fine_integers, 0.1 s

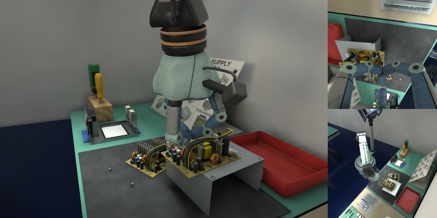R 419 -242 171, 18 14 -97, -92 39 -11, 3, tips 0 -9 132, 9 5 132, -8 5 132. Base. Camera 247 -522 330, 39 87 -31, 91 -41 1
41883,-24153,17115,-16240,24209,224,312,0,-907,13225,858,492,13154,-847,477,13215,0,0,0

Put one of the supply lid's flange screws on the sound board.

40848,-24150,14857,-13885,23323,893,0,0,-360,12819,119,86,12612,-134,-11,12613,-1,11,2
